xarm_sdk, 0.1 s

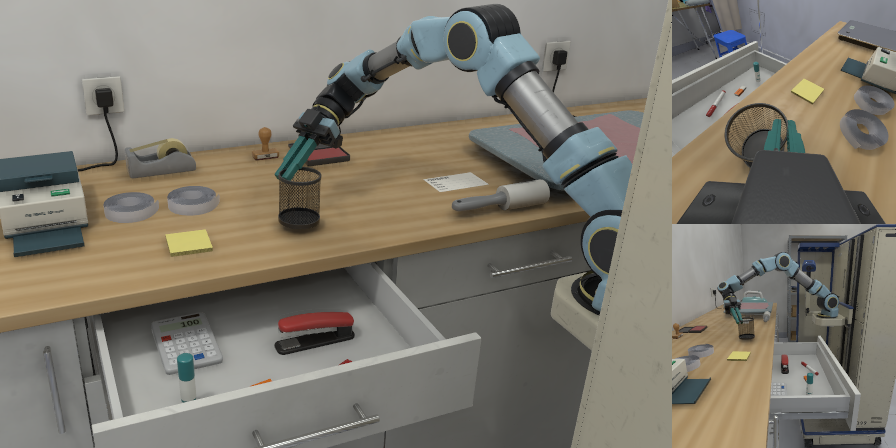R 530 -652 1001, 71 41 -57, 50 -87 0, 8. Camera 947 575 1537, -35 -82 -44, -92 39 2
arm.set_servo_cartesian([529.6, -652.2, 1001.3, 180.0, -55.5, 29.9])
arm.set_gripper_position(86)

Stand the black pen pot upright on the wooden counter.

arm.set_servo_cartesian([529.6, -654.0, 990.3, 180.1, -55.2, 29.7])
arm.set_gripper_position(0)
